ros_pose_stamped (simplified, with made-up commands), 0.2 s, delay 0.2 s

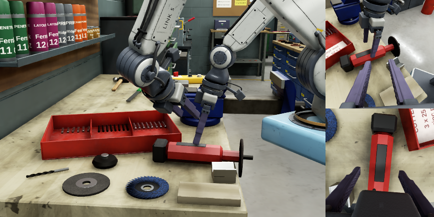R 684 188 89, 17 20 -97, 76 -65 0, 80. L 577 302 201, 36 -73 -58, -88 -47 5, 36. Camera -110 771 444, 83 -48 -27, -50 -86 0
right_pose: {position: {x: 0.6842, y: 0.1880, z: 0.0890}, orientation: {x: -0.900, y: -0.416, z: -0.118, w: 0.054}}
right_gripper: {position: 0.0800}
left_pose: {position: {x: 0.5768, y: 0.3018, z: 0.2012}, orientation: {x: 0.770, y: -0.446, z: 0.379, w: 0.253}}
left_gripper: {position: 0.0355}

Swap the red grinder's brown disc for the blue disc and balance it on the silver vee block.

right_pose: {position: {x: 0.6898, y: 0.1942, z: 0.0577}, orientation: {x: -0.900, y: -0.416, z: -0.118, w: 0.054}}
left_pose: {position: {x: 0.5768, y: 0.3018, z: 0.2013}, orientation: {x: 0.770, y: -0.446, z: 0.379, w: 0.253}}
